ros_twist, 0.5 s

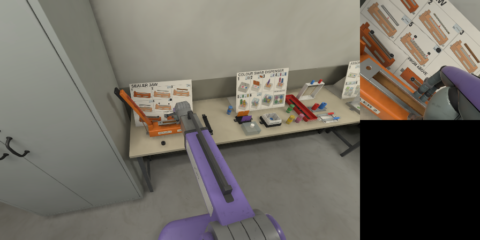R 720 56 120, -1 0 -100, 100 1 -1, 27, tips 15 25 122, 23 67 123, 6 67 123, -8 29 64, -17 31 56. Base. Head -10 47. Camera 35 157 867, 67 -12 -73, -17 -98 0

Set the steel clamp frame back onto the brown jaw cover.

twist: {linear: {x: 0.026, y: -0.001, z: -0.011}, angular: {x: 0.00, y: 0.00, z: 0.00}}
gripper: {position: 0.012}
thumb: {thumb_x: 0.000, thumb_y: 0.000, thumb_z: 0.000}
index: {index_x: 0.000, index_y: 0.000, index_z: 0.000}
middle: {middle_x: 0.000, middle_y: 0.000, middle_z: 0.000}
ring: {ring_x: 0.000, ring_y: 0.000, ring_z: 0.000}
little: {little_x: 0.000, little_y: 0.000, little_z: 0.000}
cmd_vel: {linear: {x: 0.000, y: 0.000}, angular: {z: 0.000}}
head: {pan: 0.00, tilt: 0.00}
